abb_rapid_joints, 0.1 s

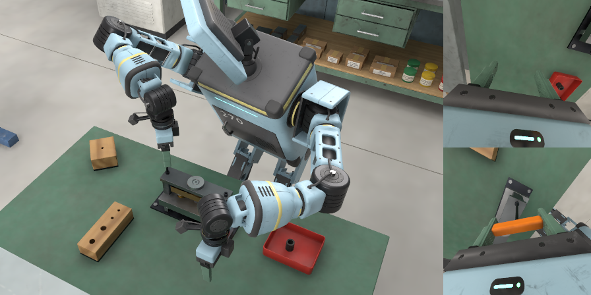R joints 157 26 -111 111 123 -77 117, 417 -86 233, 0 -1 -100, -68 -74 1, 83. L joints 126 34 -89 71 -85 98 -44, 615 256 184, 0 0 -100, -99 -17 0, 78. Torso joints 394. Base. Camera 1128 655 1212, -58 -43 -69, -60 80 0
T_ROB_R: MoveAbsJ [157.4,25.5,-111.2,111.0,123.0,-77.4,117.3], vmax, fine, tool0;
T_ROB_R: g_MoveTo 83.1;
T_ROB_L: MoveAbsJ [126.1,34.4,-88.7,70.8,-85.2,98.0,-43.5], vmax, fine, tool0;
T_ROB_L: g_MoveTo 77.9;
Set_torso [393.9];
Set_base [0.0,0.0,0.0];

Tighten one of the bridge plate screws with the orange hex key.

T_ROB_R: MoveAbsJ [157.0,25.4,-110.7,110.9,122.5,-78.1,121.0], vmax, fine, tool0;
T_ROB_R: g_MoveTo 73.4;
Set_base [0.0,0.2,0.0];
